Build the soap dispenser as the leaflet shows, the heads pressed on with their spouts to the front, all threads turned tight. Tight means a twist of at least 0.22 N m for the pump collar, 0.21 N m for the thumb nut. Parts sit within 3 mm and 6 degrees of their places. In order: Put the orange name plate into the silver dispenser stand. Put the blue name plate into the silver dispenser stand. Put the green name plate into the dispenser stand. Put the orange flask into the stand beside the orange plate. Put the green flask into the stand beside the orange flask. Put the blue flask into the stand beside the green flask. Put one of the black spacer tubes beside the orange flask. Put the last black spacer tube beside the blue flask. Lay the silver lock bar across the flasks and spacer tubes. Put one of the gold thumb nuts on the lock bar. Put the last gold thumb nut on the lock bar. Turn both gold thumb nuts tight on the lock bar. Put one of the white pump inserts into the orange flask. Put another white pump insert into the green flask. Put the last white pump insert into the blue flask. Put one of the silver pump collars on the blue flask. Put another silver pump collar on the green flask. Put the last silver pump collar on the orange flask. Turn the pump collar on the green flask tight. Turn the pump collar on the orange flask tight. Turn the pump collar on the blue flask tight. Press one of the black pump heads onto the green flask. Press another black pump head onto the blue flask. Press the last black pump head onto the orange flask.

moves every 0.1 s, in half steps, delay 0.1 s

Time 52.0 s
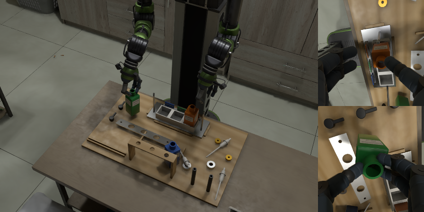C547 R473772531504600497558500581018t500482643i512517646m488517646e482746629 L557757506509599509434513426040t500529645i512472646m488472647e580746585

R580386478472482498500 L579496486502494498500
R587400474474480497500t500519492i500484493m500484493 L549512492
R597420470480478498500t500521491i500482493m500482493
R608452466490476498500t500523490i500481492m500480492
R616482464500474498500m500481492
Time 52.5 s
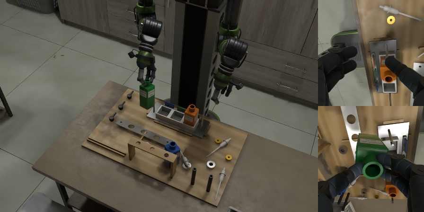C547 R493755524507598483545512589017t500482644i512516646m488517646e485745625 L565758504509599511435514425041t500529645i512472646m488472647e580746584

R619518468512474501500t500520491i500483493m500483493
R616548474520476502500t500515494i500486495m500486495
R608570482527478506500t500517493i500484494m500484494
R596578490531482509500t500520492i500483493m500482493
R575568496527486508500t500521490i500482492
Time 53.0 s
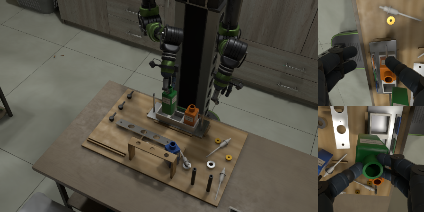C547 R515765520506600499530500595018t500482644i512516646m488517646e491742613 L565758504509599511435514425041t500529645i512472646m488472647e580746584

R551550499519490506500t500521491
R529526500510494502500
Rt500518493i500484494m500484494
Rt500513495i500488495m500487495
hold
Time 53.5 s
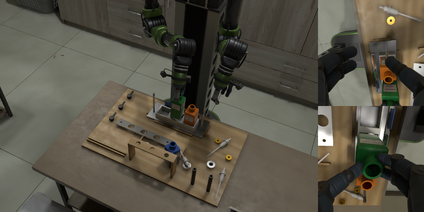C547 R522772519503600508526492596018t500482644i512516646m488517646e494741609 L565758504509599511435514425041t500529645i512472646m488472647e580746584

hold
hold
hold
R498502502
R498506502500498498500
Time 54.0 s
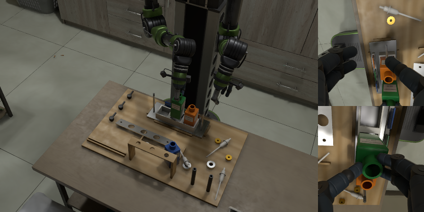C547 R522772519503600508526492596018t500482644i512516645m488517646e494741609 L565758504509599511435514425041t500529645i512472646m488472647e580746584

R497512503501498496500
R499516504
R499520504
R500522502
R500528502
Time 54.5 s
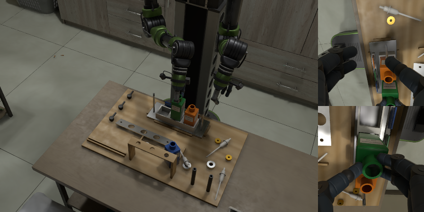C547 R522775519505600508525491596018t500482644i512516645m488517646e494741610 L565758504509599511435514425041t500529645i512472646m488472647e580746584

R498532502
R497532503
R497528503
R499520504
R500514502
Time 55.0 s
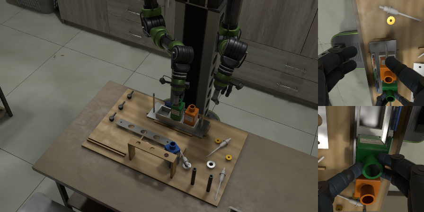C547 R522782519504600508525491596018t500482644i512516645m488517646e493742611 L565758504509599511435514425041t500529645i512472646m488472647e580746584

hold
R500502502
hold
hold
Rt500507498i500494498m500493498 L489502496500506500500
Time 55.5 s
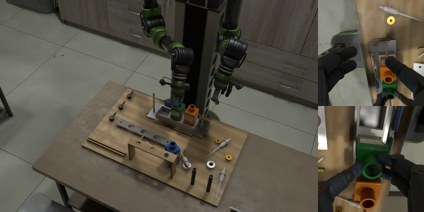C547 R522783519504600508525491596018t500482644i512516645m488517646e493742611 L565758504509599511435514425041t500529645i512472646m488472647e580746584

R500498502500502498500t500499500i500499500m500499500 L477506485500514500500
R500496502t500499500i500501500m500502500 L454516468500530502500
R500494502500502500500t500498500i500503500m500503500 L435524451499542504500
R497478503t500497500i500504500m500504500 L417530437499550504500
R489460506500502500500t500493500i500509500m500508500 L409532429499552504500
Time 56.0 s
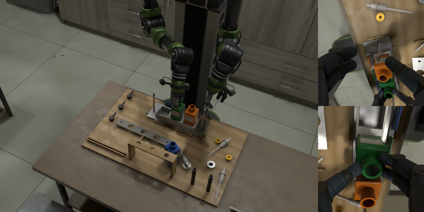C547 R522781519505600508526491596026t500478644i512520646m488521646e493742611 L554762495511599508418513444041t500529645i512472646m488472647e578746576

R459448518500506500500 L403532426497554503500
R424448531500510500500t500495501 L403532426497554503500
R394452545500518500500m500503500 L403532428497554503500
R381454550502526498500t500498501i500502501 L403534428499554504500
R377456551502532498500 L403534426499554506500
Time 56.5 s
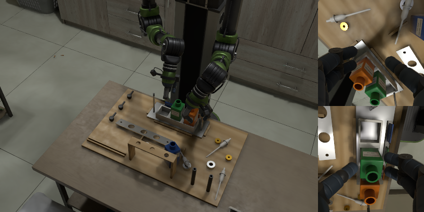C547 R504770526507599508537490592039t500471645i512528646m488527646e488743616 L533770479511599504403512480041t500529645i512472646m488472647e571742559

R377458551502534500500 L405534427499554506500
R377458551504534501500 L409532429497552505500
R377458551504534501500 L416528435497550505500
R377458551504534501500 L435522449497542503500
R377458551502534500500 L454514466499532504500
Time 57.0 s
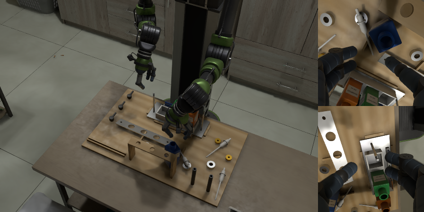C547 R478762536509599508559488580040t500471645i512528647m488528646e483745623 L515777464509600499402509516041t500529645i512472646m488472647e562733542

R377458551502534500500 L477506485
R377458551502534500500
R377458551504534501500
R375458551504534501500
R375456549504536501500
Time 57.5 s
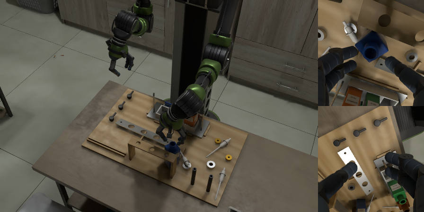C547 R454754546512599506575487565040t500471645i512528647m488528646e479745623 L513777463508600499403508521041t500529645i512472646m488472647e560731539

R375458549504536501500
R375458549503534503500
R375458549503534503500
R379458550502534500500
R388460546502532500500
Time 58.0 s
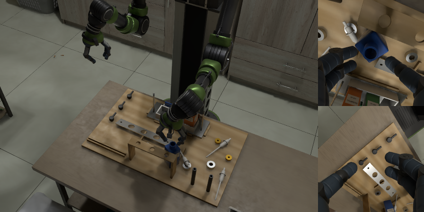C547 R427745556513599505589486543040t500471645i512528647m488528646e470743618 L513777463508600499402508521041t500529645i512472646m488472647e560731539

R412468536502526500500
R439478526502520502500
R468488516
hold
hold
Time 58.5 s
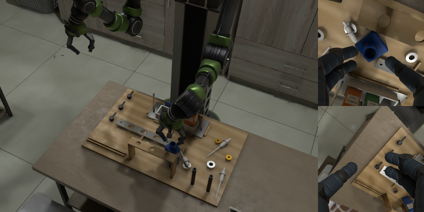C547 R414741562514599504594486530040t500471645i512528647m488528646e464741614 L513777463508600499402508521041t500529645i512472646m488472647e560731539

hold
hold
hold
hold
L502498500
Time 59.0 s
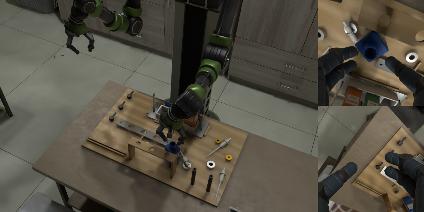C547 R414741561513599504594486531040t500471645i512528647m488528646e464741614 L513777463508600499402508521041t500529645i512472646m488472647e560731539

hold
hold
L502512502
L502524502498502500500
L501538504
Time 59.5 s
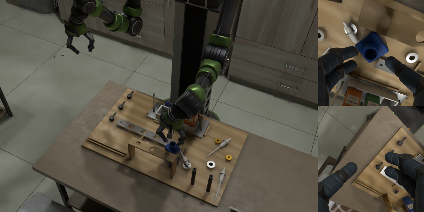C547 R414741561513599504594486531040t500471645i512528647m488528646e464741614 L513780463508600498403508521041t500529645i512472646m488472647e560731539

L501540504
L501534504
L502524502
hold
hold
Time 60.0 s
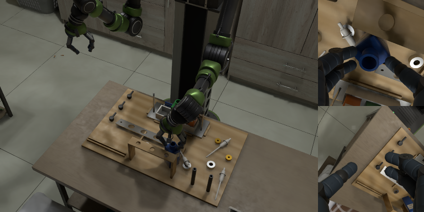C547 R414741561513599504594486531040t500471645i512528647m488528646e464741614 L513786463508600498403508522041t500529645i512472646m488472647e560732540

hold
hold
Lt500492500i500508500m500509499
Lt500497500i500502500m500503499
Lt500488496i500509498m500511497
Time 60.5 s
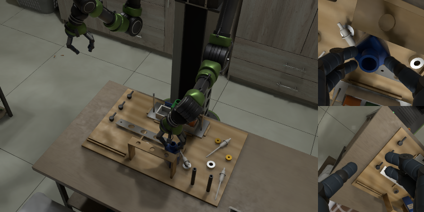C547 R414741561513599504594486531040t500471645i512528647m488528646e464741614 L513786463508600498403508522032t500525645i512476646m488476646e560732540

Lt500496500i500504500m500505500
Lm500503501
Lt500500502i500502501m500502501
Lt500497501i500503501m500503501
Lt500489496i500508497m500509497
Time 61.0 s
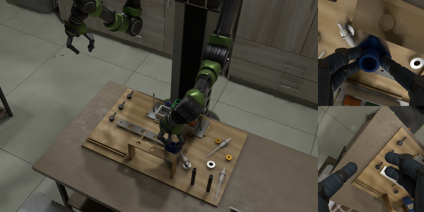C547 R414741561513599504594486531040t500471645i512528647m488528646e464741614 L513786463508600498403508522022t500520645i512481647m488482647e560732540

Lt500478490i500517493m500517493
Lt500476487i500520491m500520491
L498488508t500480490i500517494m500517493
L494472517496494499500t500480491m500518493
L483452539492488500500i500518494
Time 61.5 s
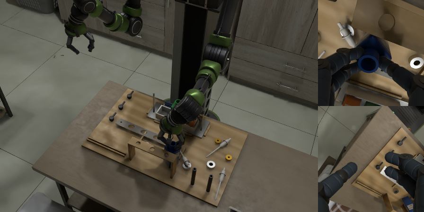C547 R414741561513599504594486531040t500471645i512528647m488528646e464741614 L513783464508600497402509520017t500517643i512482646m488483646e560732541

L471438569484482501500i500518493
L459430594481478504500
L455426607480474506500
L454428611486472509500
L458430612489472512500t500481492i500517493
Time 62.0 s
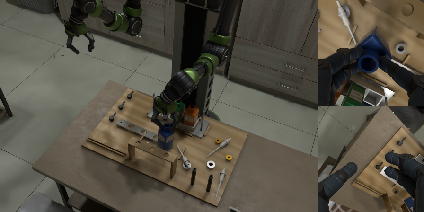C547 R414741562513599504594486531040t500471645i512528647m488528646e464741614 L505770481506599486400507504017t500517644i512482646m488483646e563740558

L464434613493474515500
L475440615495474515500
L487448620499474516500t500482492m500517493
R502498502 L498460622503474515500
L508480616510472510500
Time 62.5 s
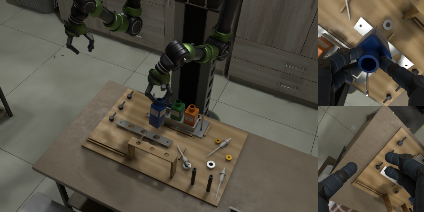C547 R414741561513599504594486531040t500471645i512528647m488528646e464741614 L499758506499599483401496484017t500517644i512482646m488483646e569745574

L518510606518470504500
L524542589523470497500
L532570572525476489500
L529576555522484484500
L527566538517492485500
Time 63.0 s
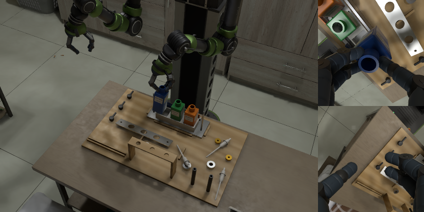C547 R414741562513599504594486531040t500471645i512528647m488528646e464741614 L505768526505600499407504464017t500517644i512482646m488483646e578746584

L517542524510498490500
L510520512505500495500
hold
hold
hold
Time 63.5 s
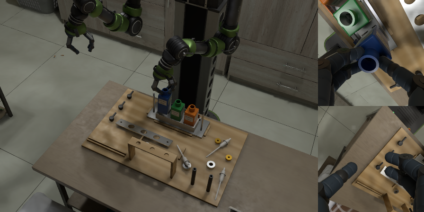C547 R414741562513599504594486531040t500471645i512528647m488528646e464741614 L506772528508600503407509464017t500517644i512482646m488483646e580746585

L500502502500502500500
L500506502502504498500
L500512502503506497500
L502516500503506497500
L502520500
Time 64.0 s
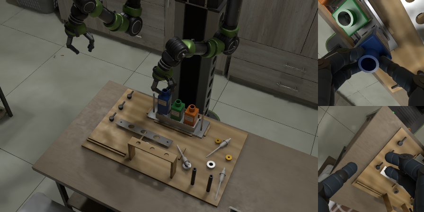C547 R414741562513599504594486531040t500471645i512528647m488528646e464741614 L506774528510599504406511467017t500517644i512482646m488483646e579746585

L502522500
L502528502
L502532502
L502532502
L502528500
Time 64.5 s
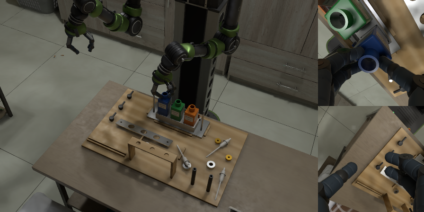C547 R414741562513599504594486531040t500471645i512528647m488528646e464741614 L506780528510599504406511468017t500517644i512482646m488483646e580746586

L502522500
L502514500
hold
hold
hold
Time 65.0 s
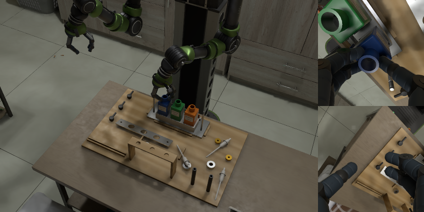C547 R414741562513599504594486531040t500471645i512528647m488528646e464741614 L506783528510599504406511468017t500517644i512482646m488483646e581746586

L502500502500504500500t500491497i500509497m500509497
Lt500499500i500501500m500501500
L502498500500504500500t500501500i500499500m500499500
L502494500t500502500i500497500m500497500
L502478498t500503500i500496500m500496500
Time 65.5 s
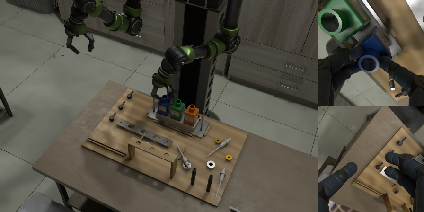C547 R414741562513599504594486531040t500471645i512528647m488528646e464741614 L506783528510599504405511470022t500520644i512480646m488481646e581746586

L504460491t500506500i500495500m500494500
L515450458t500506501i500495500m500494500
L529450420m500496500
L542458388498496500500
L548464373498494502500
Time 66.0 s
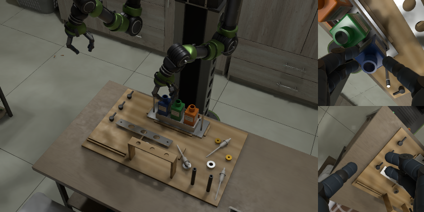C547 R414741562513599504594486531040t500471645i512528647m488528646e464741614 L510774517510599504405511469034t500526645i512475646m488475646e576746581

L550468370496494501500t500501500
L551470368496494501500
L549474367496494501500
L547478367496494501500
L547486367496494501500
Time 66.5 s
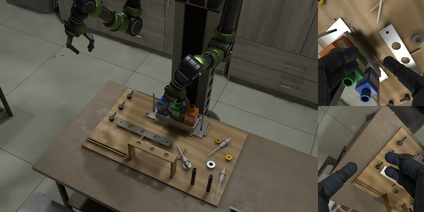C547 R414741562513599504594486531040t500471645i512528647m488528646e464741614 L521768485509600502407509464035t500527645i512474646m488474646e569743565

L545494366497494503500
L543508366497494503500
L538520369497494503500
L535536373497492503500
L533548376499492506500
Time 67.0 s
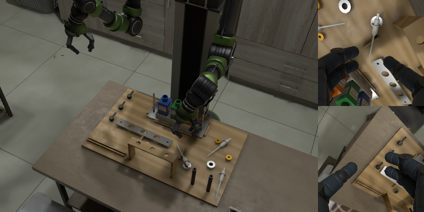C547 R414741561513599504594486531040t500471645i512528647m488528646e464741614 L529772457506600502409506460035t500527645i512474646m488474646e567736545

L530556380499494506500
L527558385497494505500
L522548409497496503500
L513534437
L507516469
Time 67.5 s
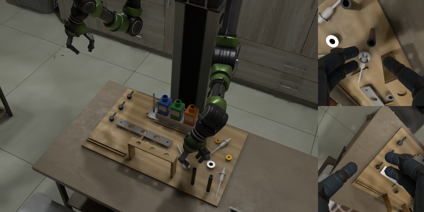C547 R414741561513599504594486531040t500471645i512528647m488528646e464741614 L533782436503600502410503457035t500527645i512474646m488474646e567725528

L503506488
hold
hold
hold
hold
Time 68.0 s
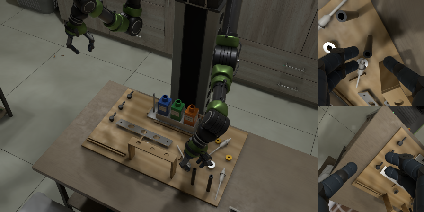C547 R414741562513599504594486531040t500471645i512528647m488528646e464741614 L534783435503600501410503457035t500527645i512474646m488474646e567724527

hold
L503514507
L504530509t500492498i500506499m500506499
L506542509t500497500i500502500m500503500
L503540505t500493498i500505499m500506499
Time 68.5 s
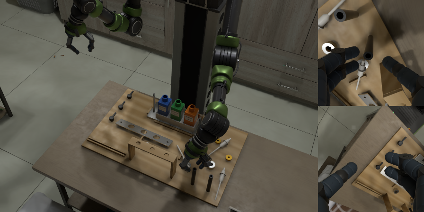C547 R414741562513599504594486531040t500471645i512528647m488528646e464741614 L534788436503600501410503457028t500523644i512477646m488478646e567725527

L502530502t500483494i500514496m500514496
L500520502t500497500i500502500m500503500
Lt500492498i500508498m500508498
L502502502t500511504i500493502m500492502
Lt500509503i500494502m500493502
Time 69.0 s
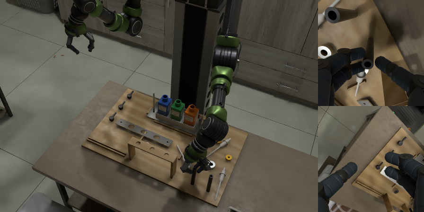C547 R414741561513599504594486531040t500471645i512528647m488528646e464741614 L534792436503600501410503457012t500514643i512485644m488485644e567724527

hold
hold
Lt500491500i500510500m500510500
Lt500490500i500510500
Lt500491500i500509500m500509500
